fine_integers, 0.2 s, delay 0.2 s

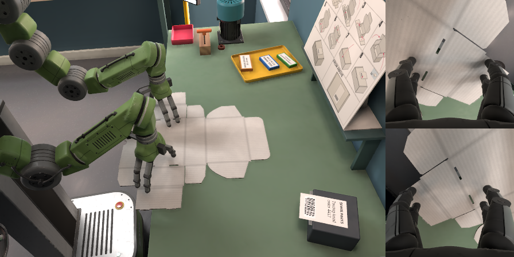R 415 -148 861, 0 1 -100, 61 79 1, 126, tips 19 -73 146, 18 73 147, -18 74 147, -18 -74 147. L 462 144 834, 1 0 -100, -36 93 -1, 126, tips 18 76 146, 18 -74 146, -18 -73 147, -18 75 146. Base. Camera 505 -746 1633, 5 69 -72, 99 -15 -8
41546,-14796,86082,-10182,-29711,-111,12610,1885,-7316,14646,1842,7319,14685,-1842,7352,14687,-1842,-7359,14700,46224,14435,83416,-5779,30738,-58,12610,1800,7603,14564,1842,-7392,14647,-1842,-7345,14698,-1842,7523,14608,0,0,0

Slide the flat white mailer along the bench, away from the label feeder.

41919,-14694,85968,-10177,-29700,-93,12610,1881,-7396,14659,1842,7326,14677,-1842,7319,14756,-1842,-7397,14694,45754,14653,81820,-5987,30814,-6,11909,1848,6947,14847,1842,-6651,14928,-1842,-6791,14929,-1842,7408,14653,-8,3,4
